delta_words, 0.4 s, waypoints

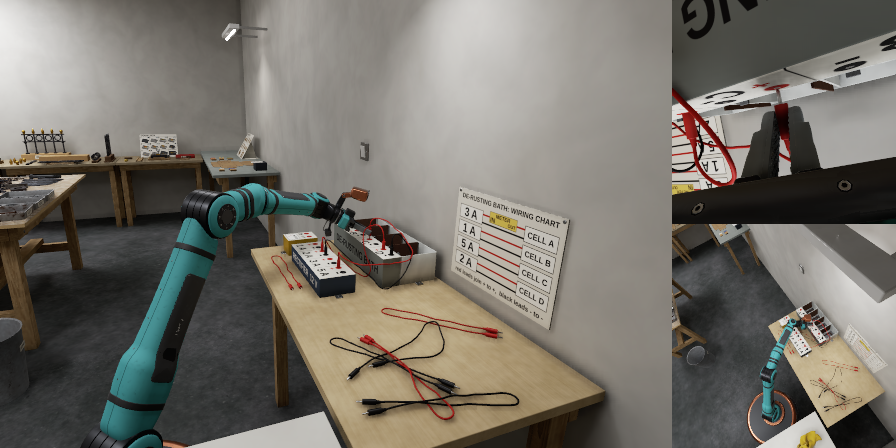R 130 476 1515, 89 45 2, -2 0 100, 10. Camera 619, 0 28 96, 100 -1 0

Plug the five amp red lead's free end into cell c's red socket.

R down 5 tipaway 0 close 10
